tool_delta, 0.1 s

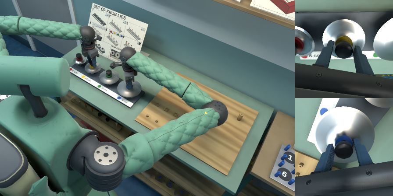R -62 1034 950, 0 100 0, -16 0 99, 42. L -291 1029 1110, 0 100 0, 66 0 -75, 42. Base. Camera 1124, 3 77 64, 100 -4 0

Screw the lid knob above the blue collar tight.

R500500500500500447500 L500500500500500448500 B500500500
